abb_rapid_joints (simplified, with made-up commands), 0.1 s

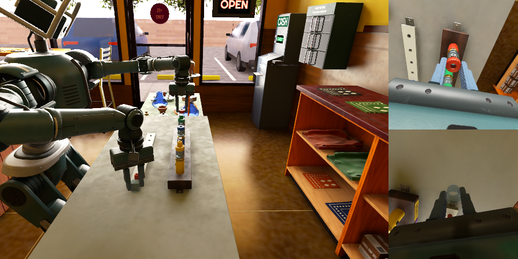R joints 107 67 -116 122 -90 78 -66, 376 -287 74, 0 -1 -100, -87 -49 0, 27. L joints 89 37 -81 90 89 -99 141, 504 174 151, 0 0 -100, 100 -3 0, 28. Torso joints 378. Base. Camera 530 -881 506, 3 92 -40, 100 -2 2
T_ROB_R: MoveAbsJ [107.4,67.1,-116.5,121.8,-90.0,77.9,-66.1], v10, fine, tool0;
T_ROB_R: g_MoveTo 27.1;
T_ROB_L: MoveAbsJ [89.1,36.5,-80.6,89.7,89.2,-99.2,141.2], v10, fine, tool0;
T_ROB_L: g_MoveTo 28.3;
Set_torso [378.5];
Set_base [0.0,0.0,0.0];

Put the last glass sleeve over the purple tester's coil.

T_ROB_R: MoveAbsJ [108.5,60.8,-113.8,118.8,-85.6,78.8,-69.9], v300, fine, tool0;
T_ROB_R: g_MoveTo 20.6;
T_ROB_L: MoveAbsJ [88.4,36.7,-80.7,89.9,88.7,-98.5,141.0], v50, fine, tool0;
T_ROB_L: g_MoveTo 18.5;
Set_torso [376.6];
Set_base [-0.2,-0.1,0.0];
